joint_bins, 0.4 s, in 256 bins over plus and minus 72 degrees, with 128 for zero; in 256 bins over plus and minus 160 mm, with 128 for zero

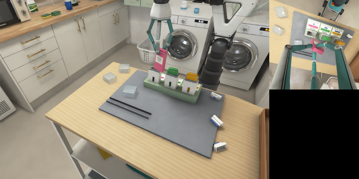R joints 100 41 -80 100 100 -104 -20, 590 -184 253, -2 1 -100, 16 99 1, 18, tips 0 -13 196, 14 8 198, -15 9 198. Torso joints 359. Base. Camera 1221 122 601, -63 -45 -64, -56 83 -3

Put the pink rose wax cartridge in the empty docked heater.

129 136 124 138 126 132 115 5 128 126 129 128 128 128 128 128 128 128 128 128 128
